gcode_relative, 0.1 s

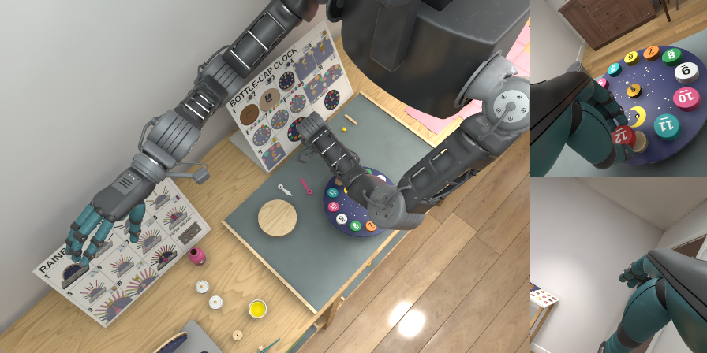R 747 -83 649, 72 16 -67, 67 6 74, 96, tips 15 -12 123, 21 106 124, 4 106 125, -13 107 122. L 155 -27 79, -1 0 -100, 34 -94 0, 23, tips 14 -26 124, 23 -64 125, 5 -65 125, -10 -43 55. Base. Camera 677 313 1439, -24 -34 -91, -71 70 -8

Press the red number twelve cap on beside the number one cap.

T2 G91 G1 X2.2 Y-0.4 Z-2.3 A0.1 B-0.1 C-2.6 S8.8
